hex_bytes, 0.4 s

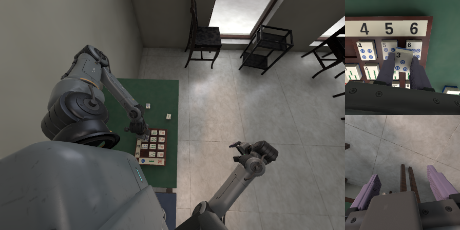R 383 711 33, 0 100 0, 51 0 -86, 94. L -185 798 164, 0 100 0, 23 0 97, 31. Base. Head 59 69. Camera 870, 0 93 36, 100 0 0

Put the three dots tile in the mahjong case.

80080080080080080000077F39D8257F17FF682FE9800800800800800
